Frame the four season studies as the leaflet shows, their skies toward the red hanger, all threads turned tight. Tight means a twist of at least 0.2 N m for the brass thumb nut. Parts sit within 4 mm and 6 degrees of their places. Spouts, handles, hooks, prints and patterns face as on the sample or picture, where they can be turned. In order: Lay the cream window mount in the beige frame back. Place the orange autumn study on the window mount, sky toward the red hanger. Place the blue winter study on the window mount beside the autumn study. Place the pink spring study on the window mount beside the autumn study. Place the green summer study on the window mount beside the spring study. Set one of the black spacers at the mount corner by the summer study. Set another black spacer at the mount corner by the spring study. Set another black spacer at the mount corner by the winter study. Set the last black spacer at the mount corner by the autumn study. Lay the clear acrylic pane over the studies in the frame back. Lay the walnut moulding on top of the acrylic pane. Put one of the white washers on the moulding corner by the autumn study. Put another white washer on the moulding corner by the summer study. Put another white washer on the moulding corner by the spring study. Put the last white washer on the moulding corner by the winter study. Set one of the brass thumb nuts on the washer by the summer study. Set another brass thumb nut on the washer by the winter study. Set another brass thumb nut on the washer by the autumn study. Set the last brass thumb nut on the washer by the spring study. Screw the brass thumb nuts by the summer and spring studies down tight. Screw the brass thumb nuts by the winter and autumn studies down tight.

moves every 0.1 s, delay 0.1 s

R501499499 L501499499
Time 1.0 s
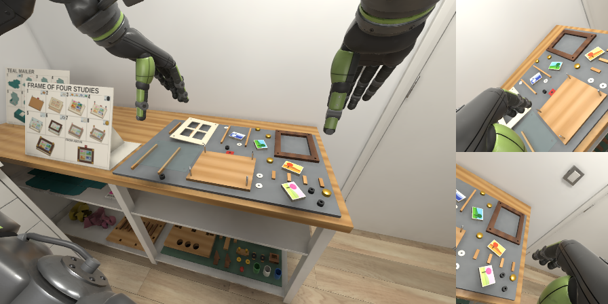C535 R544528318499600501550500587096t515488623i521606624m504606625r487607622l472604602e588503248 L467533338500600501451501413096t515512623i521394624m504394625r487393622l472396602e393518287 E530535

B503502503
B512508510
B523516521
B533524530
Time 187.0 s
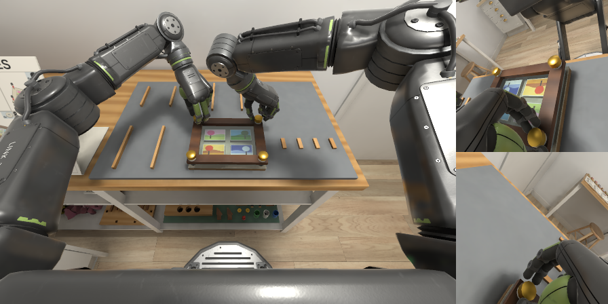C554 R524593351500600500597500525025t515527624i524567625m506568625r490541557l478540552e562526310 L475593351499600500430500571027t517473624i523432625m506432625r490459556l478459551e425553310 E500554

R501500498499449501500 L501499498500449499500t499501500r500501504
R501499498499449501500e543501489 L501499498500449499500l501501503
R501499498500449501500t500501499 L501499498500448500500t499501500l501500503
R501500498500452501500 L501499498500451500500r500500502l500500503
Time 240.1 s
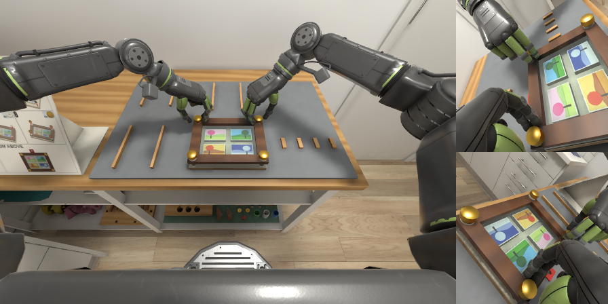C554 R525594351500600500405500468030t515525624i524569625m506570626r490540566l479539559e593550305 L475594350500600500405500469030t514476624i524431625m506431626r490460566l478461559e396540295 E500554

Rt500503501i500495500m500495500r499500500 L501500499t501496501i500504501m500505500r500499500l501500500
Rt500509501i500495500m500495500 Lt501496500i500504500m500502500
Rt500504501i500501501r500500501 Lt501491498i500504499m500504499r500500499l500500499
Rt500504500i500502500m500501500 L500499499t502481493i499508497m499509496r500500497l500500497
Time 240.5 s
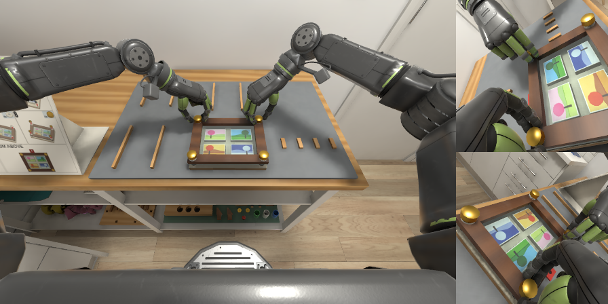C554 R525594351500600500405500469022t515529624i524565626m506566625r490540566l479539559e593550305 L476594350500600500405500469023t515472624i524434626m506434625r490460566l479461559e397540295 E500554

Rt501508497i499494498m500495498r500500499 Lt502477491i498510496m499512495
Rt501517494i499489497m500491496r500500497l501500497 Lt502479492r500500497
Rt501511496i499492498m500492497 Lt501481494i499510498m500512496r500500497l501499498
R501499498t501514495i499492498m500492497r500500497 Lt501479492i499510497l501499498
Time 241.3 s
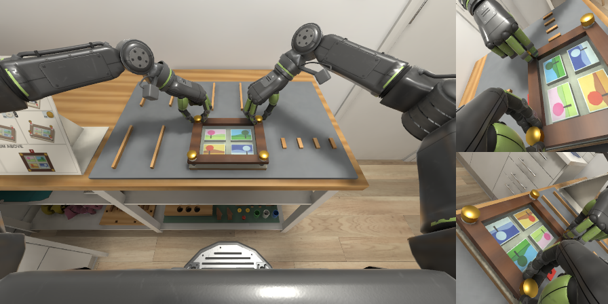C554 R525594351499600500405499468017t514532624i523565625m506564625r490540561l479540554e594550304 L475594350501600500405501469017t516467623i524436625m506435625r490459559l479460553e396540295 E500554

R505499499501506499500t504524490i498485495m500486494l500500498 L496498499500505501500t501480492i498511496m499514494l500499498
R504499498501512499500i498484495r500501497 L497498500500511500500t501480492i498513496m499516494r500499498
R504499498500518499500l500501498 L497498500500518500500
R504499499500522499500 L498498499500521501500t499481493r500499499l500499499
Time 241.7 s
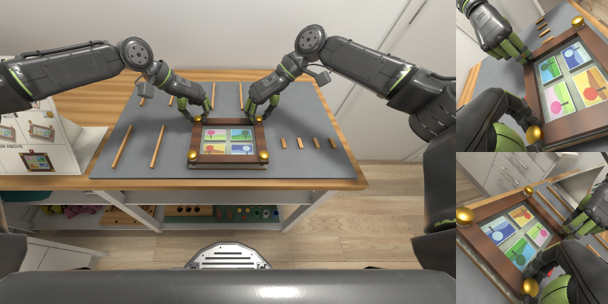C554 R526594351499600500402499480017t513534623i524565625m506566625r490540558l479540552e596550303 L475594350501600500402501480016t517466623i524434625m506434625r490458557l478459551e397541295 E500554

R504500499500520499500e514495491 L498498499500519501500
R504500499501516499500t508523491m499483493r499501499l500501499e510494493 L498498499500516501500
R503500500501510499500e506497496 L498498498500510500500
Rt510523491r500502499 Lt494481492i498515495m500513494r499499500
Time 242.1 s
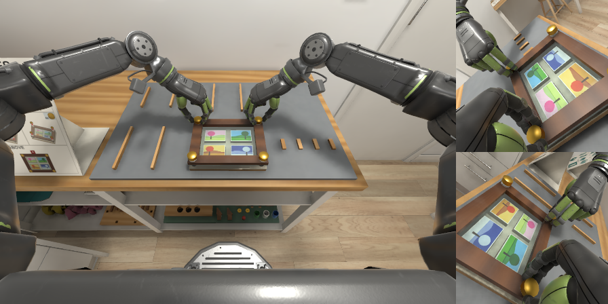C554 R526594350499600500400499504016t511534623i524564625m506567625r490541556l478541551e602548299 L475595351501600501400501505016t520466623i524434625m505436625r490458556l478458551e401545299 E500554

hold
L498499499
R504499501500502499500 L498498499500501501500
R504500501500507499500 L498498499500506501500t493481492
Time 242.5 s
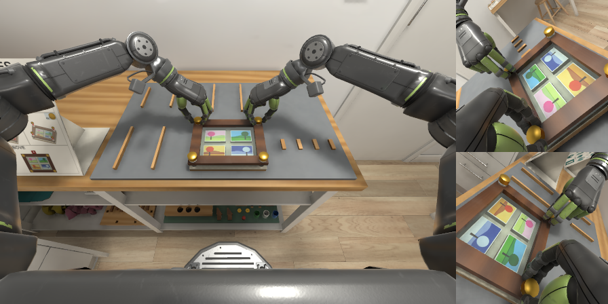C554 R526595351499600500400499506016t513534623i524563625m506567625r490542556l478542550e602550299 L475596351501600500400501506016t520466623i523434625m505436625r489457556l478458550e401546299 E500554

R504500501500512499500t509523491r499501500 L498498499500512501500
R505500501500515499500 L498498499500514501500
R505500501500515499500 L498498499500514500500t493481492m501513494
R505500501501510499500 L498498499500509500500
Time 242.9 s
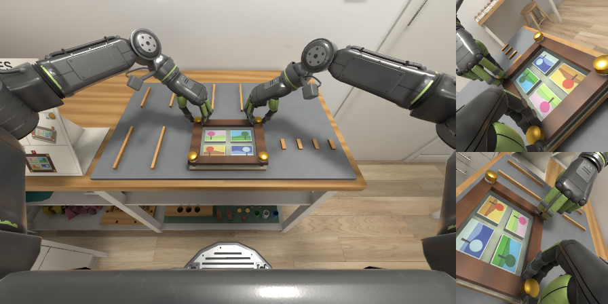C554 R525595350499600499402499521016t515534623i524563625m506566625r490543556l478542550e604549298 L475596351501600501402500521016t518466623i523434625m505435625r489457556l478458550e404547301 E500554

hold
hold
R503499502t504519492i498488496m499485494 L499498498499501501500t493481492
R502500502t503514495i498492497m500489496 L501498498t495486495i499511497m500511496
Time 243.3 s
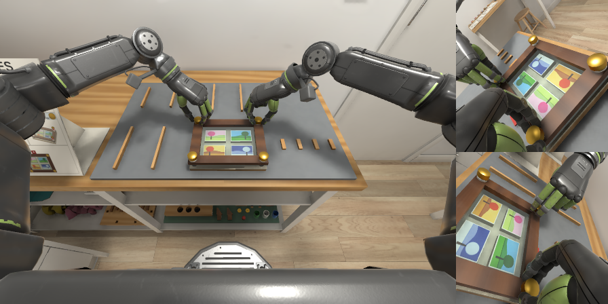C554 R525595350499600500403499526015t517534624i524563625m506567625r490543556l478542550e606548296 L475596351501600501403501526016t518466623i524434625m506435625r489457556l478458550e406548302 E500554

R501500501t501505499i499497499m500496499 L502498499t498495498i500504499m500504498
R500499501t500499500i500502500m500501500 L502498499t500501500i500498500m500498500
Rt500498500i500504501m500504501 Lt500502499i500496500m500496500
R501497501t500497499i500506500m500506500 L501496499t499502500i500495500m500495500
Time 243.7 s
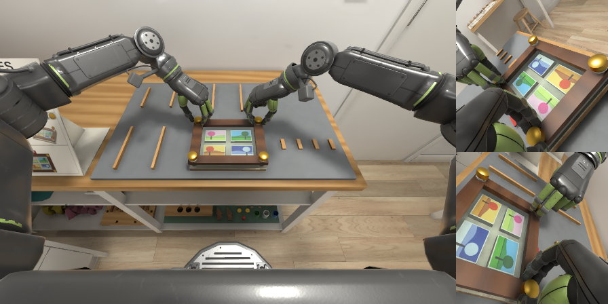C554 R525595351500600500404500527019t517531624i524564625m506567625r490543556l478542550e605548297 L475596351500600500404500526020t519469624i524434625m505434625r489457556l478458550e407548303 E500554

R502490500t499494500i500506500m500506500r500498503l500499503 L499489499i500497500
R503482500t498492500m500503500r500499503 L498482499i499500500m500499500
R503478499t499495501m500498500r500498506l501498506 L497479498t499501500i500501500r500500501l500500501e500487499
R503480499i499500500r500499503l500499503 L497480498t498503500r500503503l500502504e500489499
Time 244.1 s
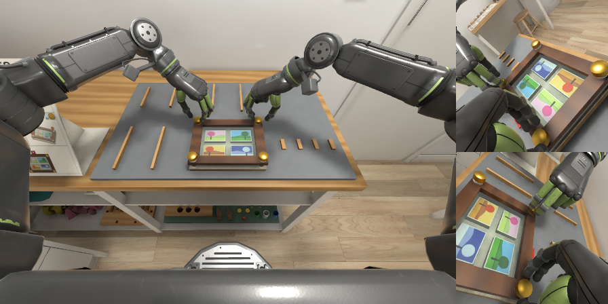C554 R526591351500600500404500527031t516525624i524570625m506572625r490542559l478541553e605547296 L475591351500600500404500527025t518471623i523431625m505431625r489457556l478458550e407546303 E500554

R501487499i500499500r500500502 L497487499t498504500m501500500r500502506l501503504
Ri500499500r500500502l500500502 Lt498504501r500501504l501501503
Rt499500500 Li500499500r500500503l501502503
R500499499r500500502 Lr500500502l501501503
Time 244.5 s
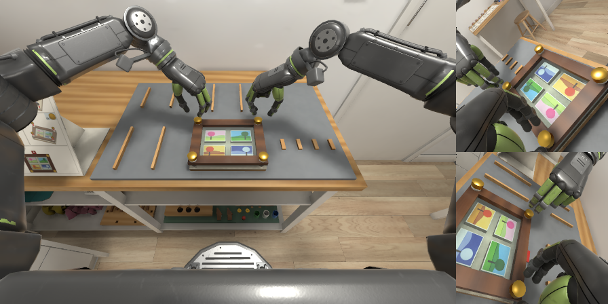C554 R526587351500600500404500527030t516524625i524569625m506570625r490541562l478539557e605544296 L474587351500600500404500527028t516475624i524431625m506431625r490459561l478460555e406543302 E500554

Rr500500502l501500502 B499500500
Rr500500502 Lr500500502 B490500500
Lr500500502l500500502 B476501500
Rr500499501 Lr500500502 B465501499
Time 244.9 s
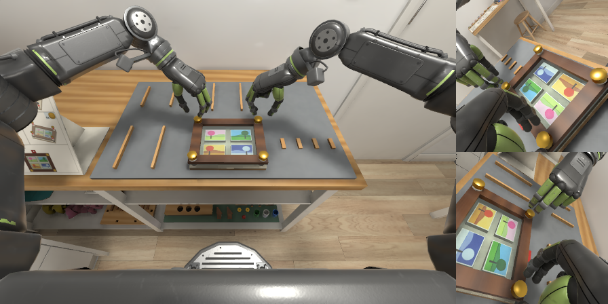C555 R527587350500600499404500527030t515524625i524569625m506570625r490541565l479539559e605544296 L474587350500600499404500527030t515476624i524430625m506431625r490459563l479462557e406543302 E500554

Rr500499501l500500501 Lr500500502 B464501499
B474501499
hold
hold
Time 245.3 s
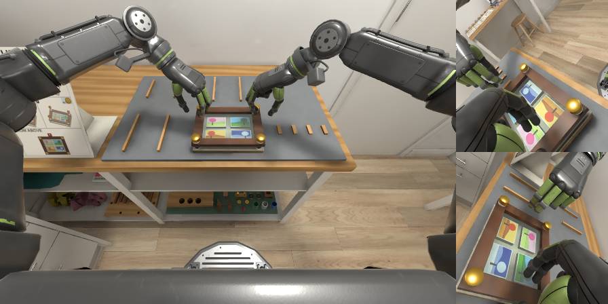C554 R527585352500600501404499527030t515524625i524569625m506570625r490540566l478539560e606545300 L474586352500600501404500527030t515476624i524430625m506431625r490459565l478462559e406543306 E500554

hold
hold
hold
hold
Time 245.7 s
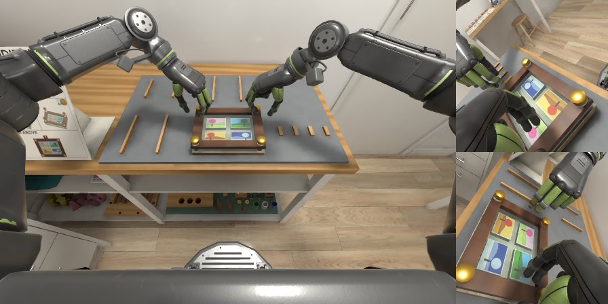C555 R527587351500600500404500527030t515524625i524569625m506570625r490540566l478539560e605545295 L474587350500600499404500527030t515476624i524430625m506431625r490459566l478462559e407543301 E500554

L500498497
hold
hold
hold
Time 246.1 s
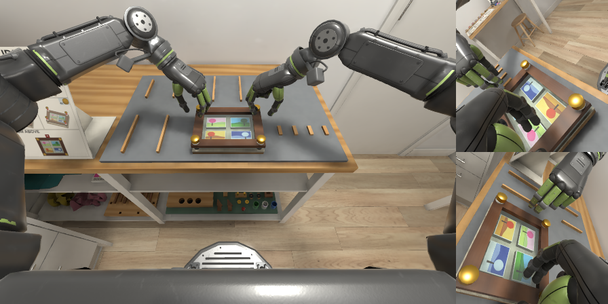C554 R527587351500600500404500527030t515524625i524569625m506570625r490540566l478539560e605544296 L474587351500600500404500527030t515476624i524430625m506431625r490459566l478462559e406543302 E500554

R499498492500503500500t500501500m500499500 L500498497500497500500i500501500
R499498484500507500500 L500498494500493500500
R499499475500512500500 L500499492500489500500
R498500469500516500500 L500499491500486500500
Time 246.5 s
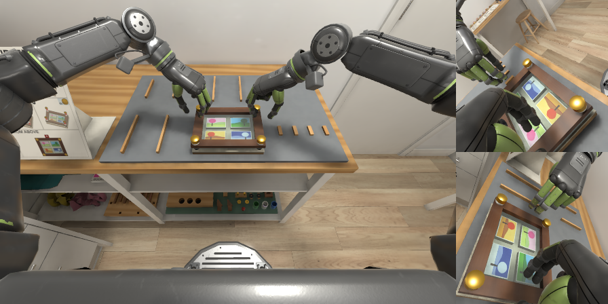C554 R526587347500600500406500534029t515525625i524569625m506569625r490540566l478539560e607544295 L474587349500600499402500520029t515476624i524431625m506431625r490459566l478462559e405543301 E500554

R498501466501517500500 L500499491500483500500
R498502468500516500500 L501499490500482500500
R498503475500513500500 L501500490501481500500e485491487
R498503483500510500500e504495495 L500500490501481500500
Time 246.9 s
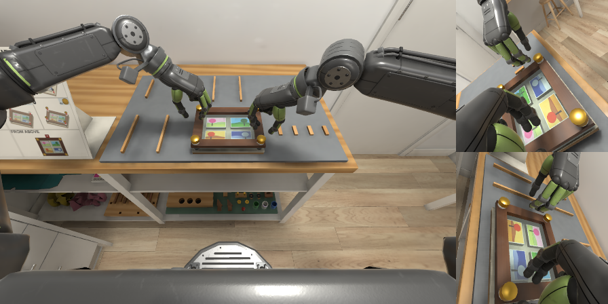C554 R525588334500600501416499555029t515525625i524569625m506569625r490540566l478539560e614541288 L475587346500600500400500495029t515476624i524431625m506431625r490459566l478462559e398542297 E500554

R499502490 L500499490500482500500
L501499490500482500500
L501500490500481500500
L500500490500481500500
